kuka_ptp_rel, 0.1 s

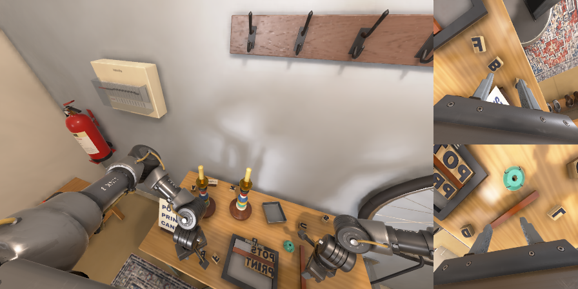R joints 65 48 -115 115 -55 -32 96, 331 -316 72, 0 0 -100, 82 -58 0, 60. L joints 69 14 -126 117 -60 -36 -131, 291 146 71, 0 0 -100, -63 78 0, 52. Torso joints 933. Base. Camera 134 17 822, 75 15 -65, 19 -98 0

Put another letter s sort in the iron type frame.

L: PTP_REL {A1 -0.93, A2 2.65, A3 0.66, A4 0.23, A5 -0.04, A6 -0.87, A7 -4.80}
